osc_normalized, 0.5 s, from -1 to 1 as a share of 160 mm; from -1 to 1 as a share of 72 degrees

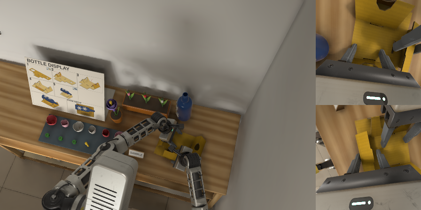R 425 -146 35, 22 41 -89, 97 -14 17, 45. L 521 -131 18, -6 -45 -89, -99 14 0, 66. Camera 15 -241 1673, 37 14 -92, 26 -97 -4

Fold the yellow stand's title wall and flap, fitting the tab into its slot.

[-0.019, -0.001, 0.047, -0.015, -0.143, 0.002, 0.30, 0.000, -0.003, -0.001, 0.000, 0.000, 0.000, -0.21]
